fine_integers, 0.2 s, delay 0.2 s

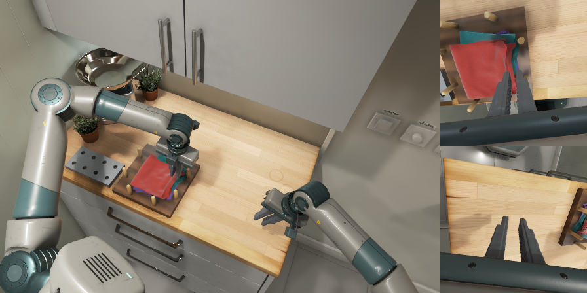R 504 -219 134, 4 38 -92, -1 92 38, 20. L 539 109 122, 1 11 -99, 1 -99 -11, 10. Base. Camera 16 -230 1092, 57 20 -79, 41 -91 6
50414,-21932,13383,53,30390,6003,2000,53885,10943,12219,-30357,-75,-124,1032,0,0,0

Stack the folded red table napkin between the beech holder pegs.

50393,-21857,13414,52,30388,5995,2000,53625,12306,14466,-30889,-103,-262,1332,-2,1,1
